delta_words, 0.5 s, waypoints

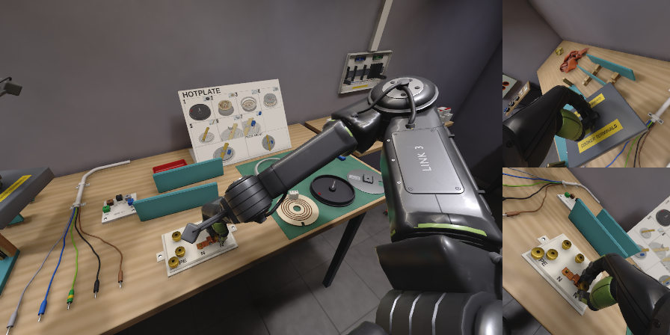R -83 440 316, 0 100 -1, -64 1 77, 14, tips 16 32 124, 24 60 125, 6 62 125, -10 41 58, -21 40 53. L -542 275 315, 0 100 -1, 99 0 16, 9, tips 16 -35 124, 24 -59 125, 6 -58 125, -10 -43 56, -22 -41 51. Base. Head -32 36. Camera 1322, 0 59 81, 100 0 0

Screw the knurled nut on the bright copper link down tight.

R right 2 cw 5 close 14t505545473i495476489m499478488r499501499l500500500 L right 1 near 1 close 9t501481493i499508497m499509495r500500500l500500500 B500501499 E500500
